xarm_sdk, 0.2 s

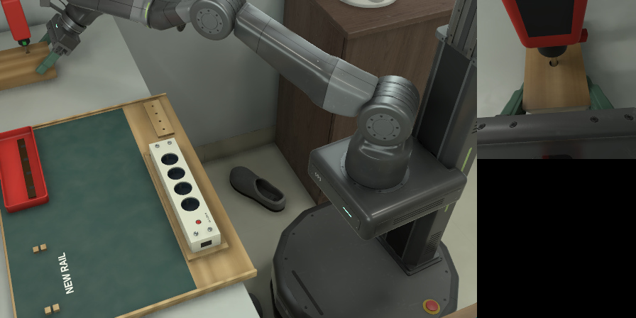R 699 -625 41, 76 -6 -65, -7 -100 0, 70. Camera 789 701 910, -32 -63 -71, -89 45 0
arm.set_servo_cartesian([698.8, -624.9, 40.6, 180.0, -49.4, -4.3])
arm.set_gripper_position(540)

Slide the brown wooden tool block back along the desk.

arm.set_servo_cartesian([698.1, -625.2, 44.3, 179.8, -50.1, -4.1])
arm.set_gripper_position(463)
